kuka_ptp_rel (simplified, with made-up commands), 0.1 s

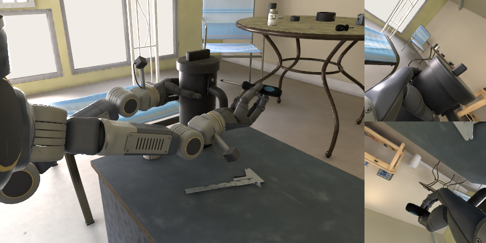R joints -58 63 99 60 107 -32 12, 705 -67 227, 65 -16 74, 75 5 -66, 16, tips 16 29 124, 23 60 125, 8 60 124, -10 43 56, -22 42 51. L joints -16 23 17 82 -11 -20 90, 697 159 179, 81 -57 -14, -57 -82 1, 96, tips 15 16 121, 21 -109 122, 3 -109 124, -12 -107 121, -28 -102 104. Torso joints 225. Camera 95 -446 467, 61 67 -42, 74 -68 0

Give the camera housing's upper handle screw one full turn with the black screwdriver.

R: PTP_REL {A1 -0.26, A2 0.86, A3 1.44, A4 -0.29, A5 1.18, A6 -1.04, A7 -2.21}
R: GRIP(0.3)
L: GRIP(93.5)
L: SET_thumb({thumb_x 0.0, thumb_y -5.7, thumb_z 1.9})
L: SET_index({index_x 0.0, index_y 2.8, index_z 2.1})
L: SET_middle({middle_x 0.0, middle_y 1.0, middle_z 1.0})
